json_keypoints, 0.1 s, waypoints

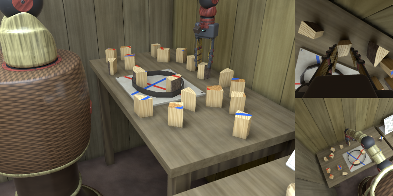R 716 233 79, 1 0 -100, 67 -74 0, 40. Base. Camera 258 -904 497, 15 88 -44, 98 -17 -1
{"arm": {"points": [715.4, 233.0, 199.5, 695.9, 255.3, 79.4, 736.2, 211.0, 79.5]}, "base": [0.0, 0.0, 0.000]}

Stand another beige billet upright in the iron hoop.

{"arm": {"points": [716.8, 232.9, 199.0, 698.3, 252.3, 79.0, 734.1, 213.0, 78.9]}, "base": [0.5, 0.2, 0.000]}
